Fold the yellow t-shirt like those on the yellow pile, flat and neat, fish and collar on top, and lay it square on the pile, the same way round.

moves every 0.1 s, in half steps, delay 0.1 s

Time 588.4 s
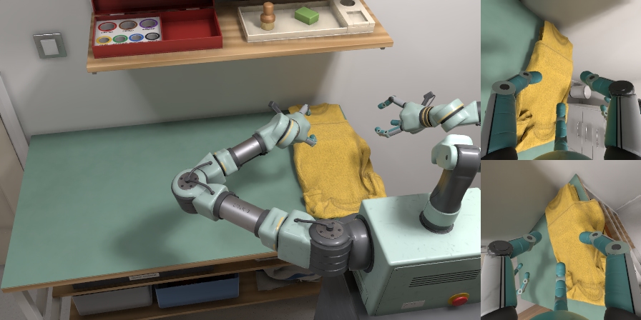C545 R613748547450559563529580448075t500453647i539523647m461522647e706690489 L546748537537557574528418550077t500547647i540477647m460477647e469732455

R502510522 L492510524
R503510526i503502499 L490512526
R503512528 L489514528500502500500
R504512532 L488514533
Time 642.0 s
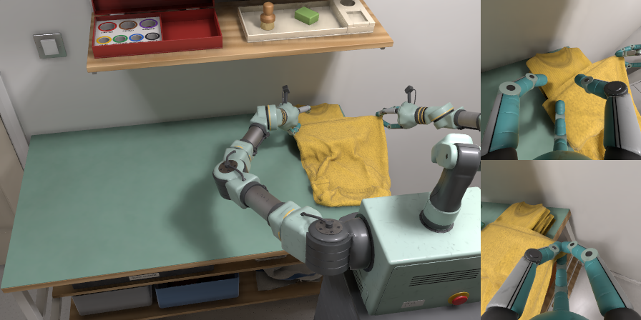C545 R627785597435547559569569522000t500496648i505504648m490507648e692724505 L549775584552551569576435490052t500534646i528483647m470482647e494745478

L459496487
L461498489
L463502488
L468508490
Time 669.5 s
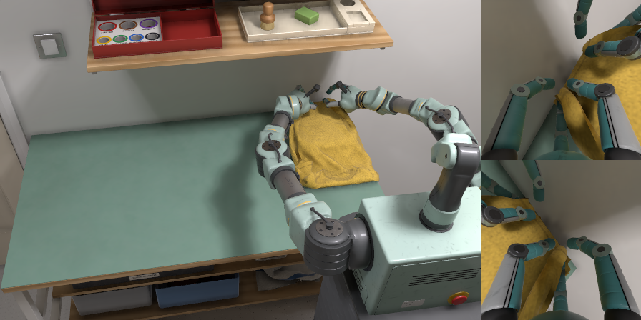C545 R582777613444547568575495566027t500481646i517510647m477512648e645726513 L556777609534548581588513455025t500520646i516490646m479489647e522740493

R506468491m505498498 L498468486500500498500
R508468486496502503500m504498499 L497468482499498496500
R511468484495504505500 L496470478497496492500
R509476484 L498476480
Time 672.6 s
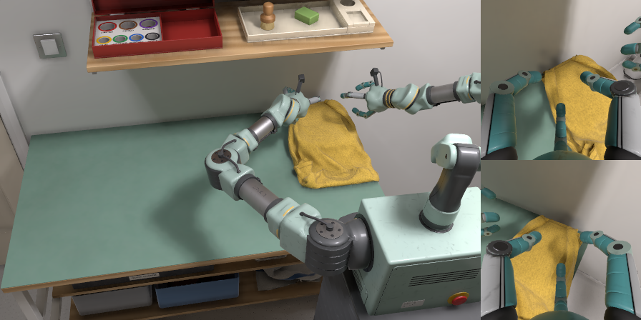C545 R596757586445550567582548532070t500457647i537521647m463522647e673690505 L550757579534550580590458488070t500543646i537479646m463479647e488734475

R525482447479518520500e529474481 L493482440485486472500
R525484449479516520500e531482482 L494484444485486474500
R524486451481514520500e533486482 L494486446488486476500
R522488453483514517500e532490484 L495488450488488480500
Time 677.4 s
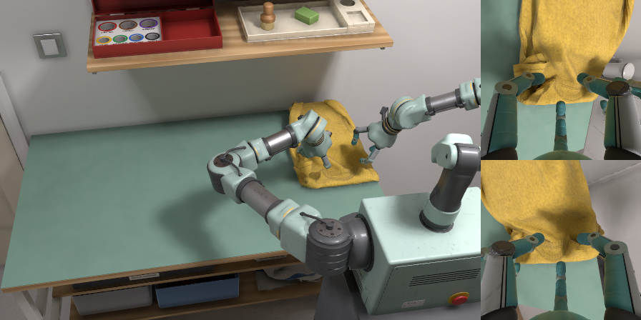C545 R601780545469591528572541444060t500462647i533519647m467519646e676691505 L564780539527587541553451569059t500538647i532481647m468481647e490738477

R497516492491504497500e494532511 L508516497492496499500
R499508496
L504502497
hold
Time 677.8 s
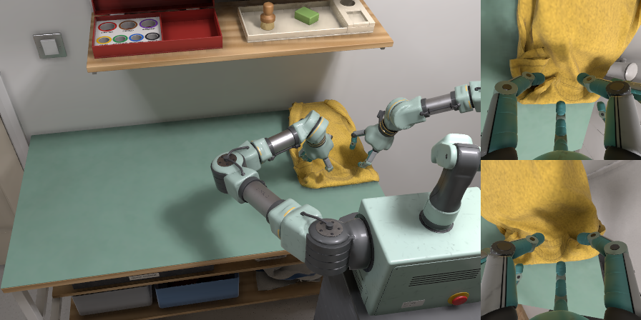C545 R601784544472593523572537441060t500462647i533519647m467519646e675696507 L566784539526589537551455573059t500538647i532481647m468481647e492739478

hold
R498502498500504498500 L502502498
R496506499498512498500e489516508 L504506497
R492512499498518498500e484524511 L506512497
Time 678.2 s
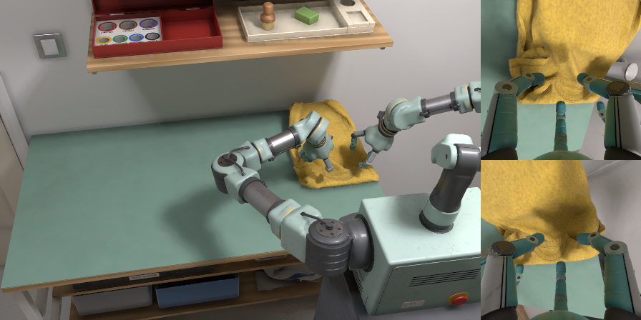C545 R601784544472593523571536440060t500462647i533519647m467519646e675696507 L566784539526589537551455573059t500538647i532481647m468481647e493739478

R492514499498524498500e479518510 L506514497502500500500
R490518500498528498500e467512510 L507518495
R490518500498530498500e463506509 L507518495504498499500
R488518500500530498500e465516510 L509518496
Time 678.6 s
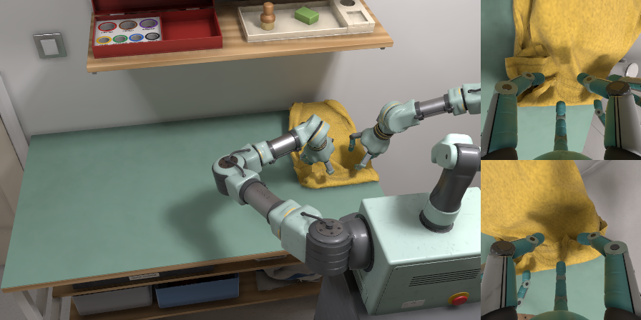C545 R599787545476594525564534431060t500462647i533519647m467519646e671698508 L567787539526589537551454573059t500538647i532481647m468481647e493741478

R490518500500528498500e473524511 L509516496504498497500
R492516499500524498500e477524510 L508514497
R494512499500520498500e479518508 L506510497
Re485510505 L504506497
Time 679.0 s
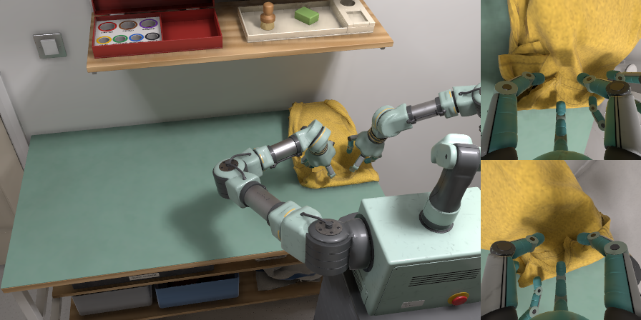C545 R597791545482594528550533420060t500462647i533519647m467519646e667700510 L568790538527588539550452573059t500538647i532481647m468481647e494744478

hold
R502498498500502500500
R502498498
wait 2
R502500498 L500500498
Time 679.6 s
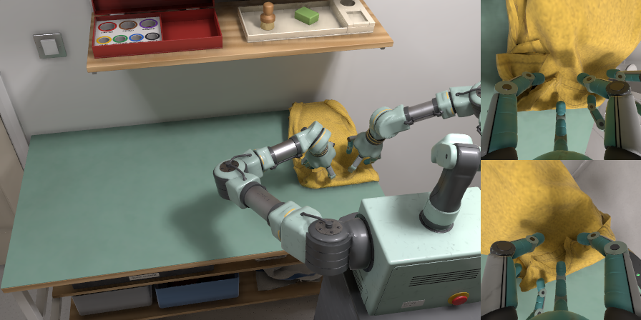C545 R597792545484594529547533418060t500462647i533519647m467519646e665701510 L568791538527588539549452573059t500538647i532481647m468481647e494745478

R502504498 L500502498
R502506498 L500506498
R502508498 L500506498
R500506498 L500508498
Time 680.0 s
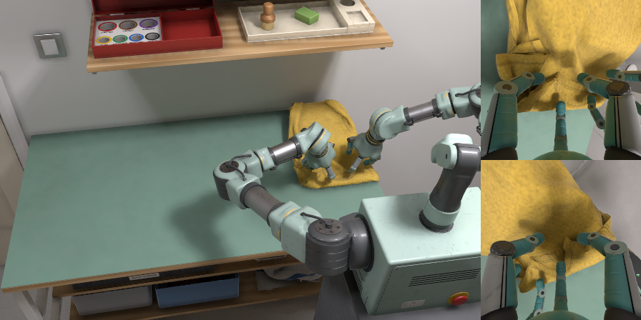C545 R597793545484594529547533418060t500462647i533519647m467519646e665702510 L568792538527588539549452573059t500538647i532481647m468481647e494745477

R500508498 L500506498
R500506498 L502508498
R502506498 L502506500
R502506498 L502506500
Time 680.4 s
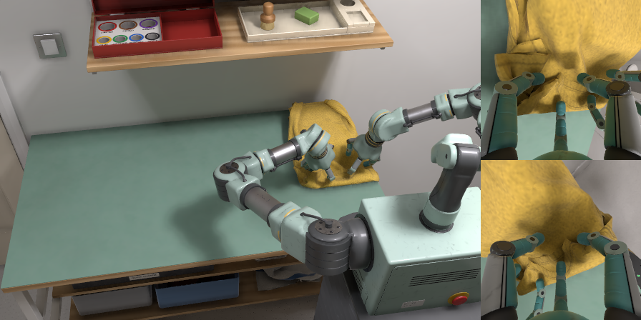C545 R597794545484594529547533418060t500462647i533519647m467519646e665703510 L568794538527588539549452573059t500538647i532481647m468481647e494746477

R502506498 L500506500502500500500
R502508498 L500506498
R502506498 L500506498
R502504498 L502504498
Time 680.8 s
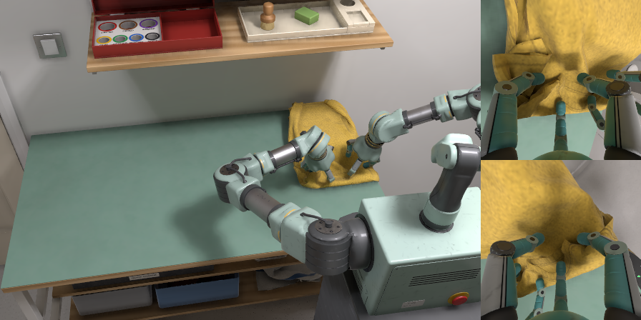C545 R597796545484594529547533418060t500462647i533519647m467519646e665704511 L568795539527588540549452572059t500538647i532481647m468481647e494748477

hold
hold
hold
R501500496500500502500t500504500i496498500m503498500 L499500496t500495500i496502500m504502500
R501504494t500505500m504498500 L499502494m505503500
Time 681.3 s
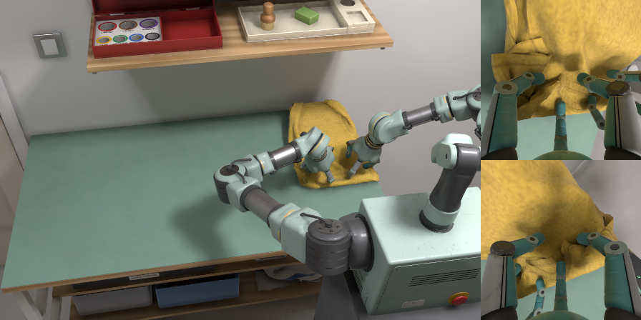C545 R597797546484594529547533418060t500462647i533519647m467519646e665705511 L568796539527588540549452572059t500537647i532482647m468481647e494748477

Rt500505500i496498500m504498500 L499504494498500500500t500495500i496502500
R501502494t500505500i496498500m504498500 L499502494t500495500i496502500m505503500
Rt500505500i496498500m504498500 Lt500495500i496502500m505503500
R503498493t500505500i496497500m504498500 L499498494t500495500i496502500m505503500
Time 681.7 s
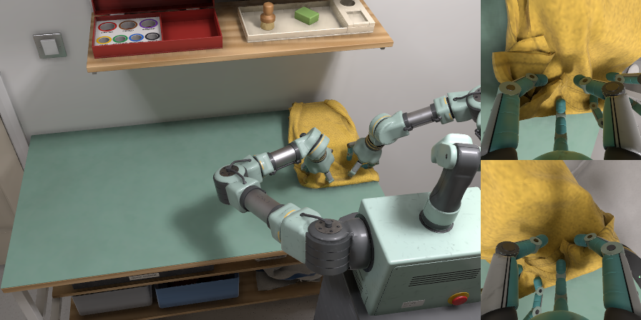C545 R597797545483594529547533418048t500469647i528516647m472516646e665705511 L568797538527588539549452573046t500530647i527484646m474485647e494749476

R503498493t500505500i496497500m504498500 Lt500495500i496502500m505503500
Rt500505500i496497500m504498500 L499500494t500495500i496502500m505503500
R503498495t500505500i496498500m504498500 Lt500495500i496502500m505503500
R503500495t500505500i496498500m504497500 L499500496t500495500i496502500m505503500
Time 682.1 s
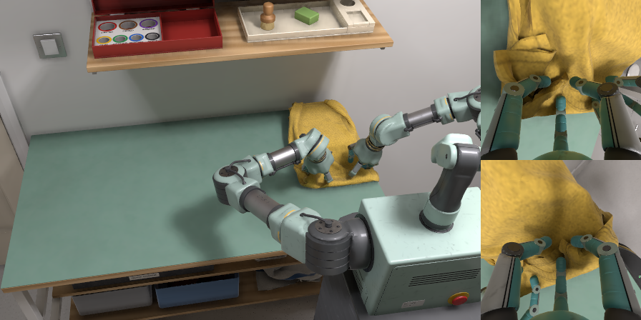C545 R598798544483594529547533418036t500475647i523513647m477514646e665705511 L568797537527588539549452573033t500524647i523487646m480488647e493749476

R503500495t500505500i496498500m504497500 L499498496t500495500i496503500m505503500
R503500493t500505500i496498500m504497500 L499498494t500495500i496503500m505503500
R503498493t500505500i496498500m504498500 L499498494t500495500i496503500m505503500
R503498493t500505500i496498500m504498500 L499500494t500495500i496502500m505503500
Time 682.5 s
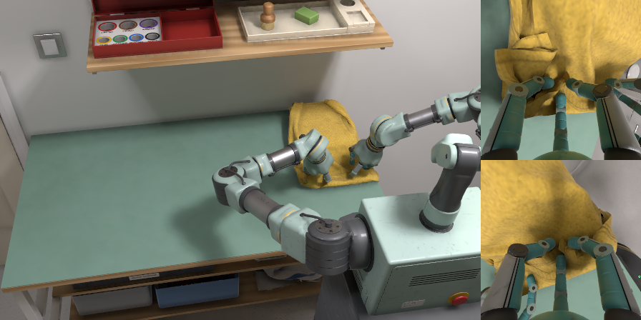C545 R598798544483594529547533418025t500482647i518511647m481511646e666705511 L567797537527588539549452573021t500518647i518490647m485491647e493749476

R503498493t500505500i496498500m504498500 L497500496t500495500i496502500m505503500
Rt500505500i496497500m504498500 L497500496t500495500i496502500m505503500
R503498495t500505500i496497500m504498500 Lt500495500i496502500m505503499
R503498495t500505500i495497500m504498500 L499498494t500495500i495503500m506503499
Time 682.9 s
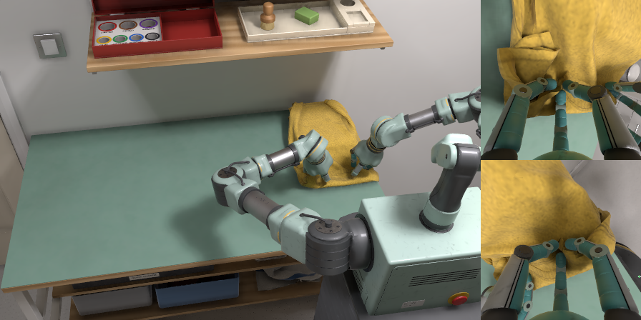C545 R598798543483594529547533418014t500488647i514508647m486508647e666705511 L567798537527588539549452573009t500511647i514492647m491495647e492749475

R503500495t500505500i495498500m504497500 L499498494t500495500i495503500m505503500
R503500495t500505500i495498500m504497500 L499500494t500494500i495503500m505503500
Rt500505500i495497500m505497500 Lt500494499i494503499m506503499
R501498496t500506500i495497500m505498500 Lt500493499i493504499m506503499
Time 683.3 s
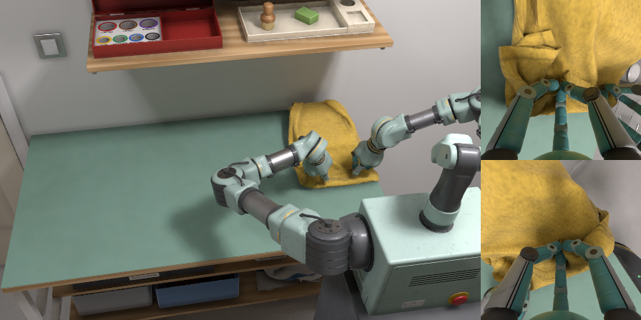C545 R599798543483594529547533418004t500493647i509506648m490505647e667705511 L567798536527588539549452573001t500507648i511494648m494497648e492749475

Rt500506499i494496499m505497500 Lt500495498i496502498m504503498
Ri497497498m506497499 Lt500486493i484510490m517510489
Rt500504498m507496499 Lt500477485i472516479m529517477
Rm508496498 Lt500470479i465521470m536521467
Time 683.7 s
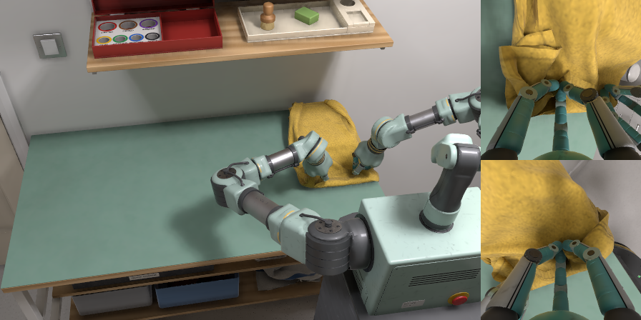C545 R599798542483594529547533418001t500494649i509506649m492504649e667705511 L567798536527588539549452573000t500506648i510494648m494497649e492749475

Rt500514493i483489490m515492490
Rt500523486i472483480m526486479
Rt500529479i464478469m533482469
hold
R501494496i465479470 L499494496
R501490496 L499490496
R501484494 L499482494
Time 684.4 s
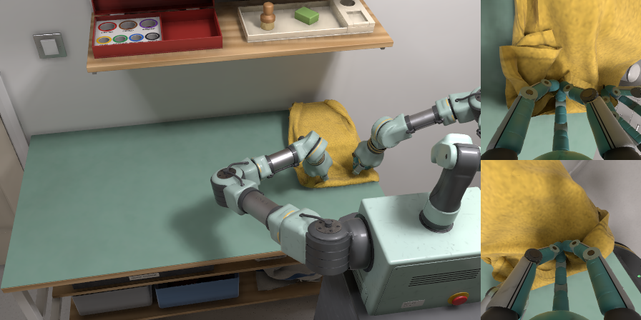C545 R599798542483594529547533418000t500497647i508506648m493504648e667705511 L567798536527588539549452573000t500505648i510494648m495497649e492749475

R499478492 L501478492
R498476490 L500474490
R498472488 L500472488
R499472484 L498472486502500500500
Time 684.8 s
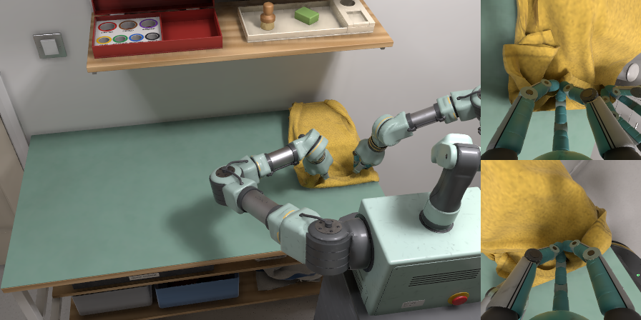C545 R598795541483594529547533418000t500497647i508506648m493504648e667703510 L566795535527588539549452573000t500505648i510494648m495497649e491748475

R499472482502500502500 L499472482
R500476480503498504500 L500474480504500499500
R500476480505498505500 L500476480504500499500
R502480479505498505500 L500482480504500499500
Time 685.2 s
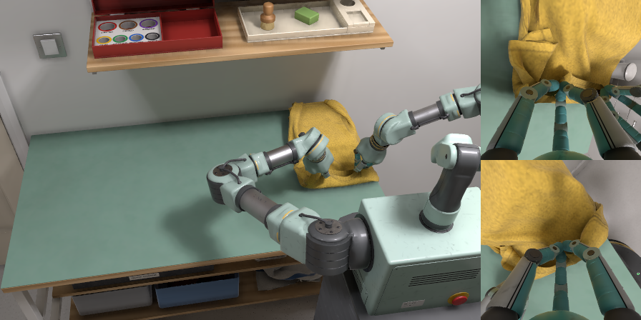C545 R598791539482594530547535419000t500497647i508505648m493504648e668700509 L566790532527587541549451572000t500505648i510494648m495497649e489745474

R501484482507498505500t500527481 L501486482504502499500
R501490486 L501490486
hold
R501496496
